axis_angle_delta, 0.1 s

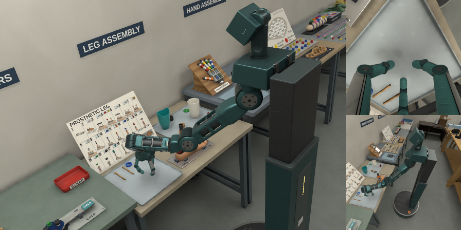R 526 256 54, 0 0 -100, -33 95 0, 47, tips 0 -31 152, 28 16 152, -27 16 153. Base. Camera -583 990 1119, 66 -57 -50, -71 -70 -14

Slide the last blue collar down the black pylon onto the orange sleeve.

position: 0.0 0.0 0.0; rotation: 0.04 1.00 0.09 0.1; gripper: 4.6; thumb: 0.0 0.0 0.0; index: 0.0 0.0 0.0; middle: 0.0 0.0 0.0
base: 5.7 0.0 0.0
